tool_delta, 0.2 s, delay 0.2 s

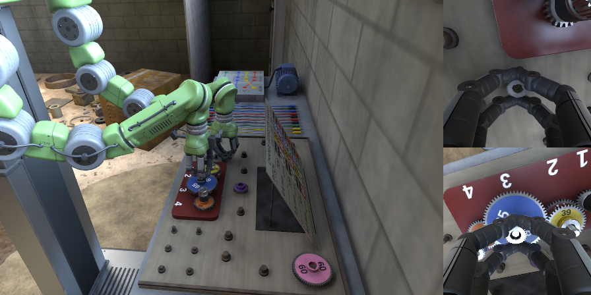R -83 559 755, 0 100 0, 34 0 94, 0, tips 20 -4 145, 18 5 146, -18 4 146, -18 -3 145. L -8 623 946, 0 100 0, -96 0 29, 0, tips 20 2 144, 18 -5 145, -18 -3 143, -18 3 144. Base. Camera 656, -2 53 85, 100 4 0

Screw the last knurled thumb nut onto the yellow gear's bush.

R500499501501499605500t499524484i500463473m500462471r500535474 L501500478500500500500t499477484i500535475m500532478r500466475 B500500500
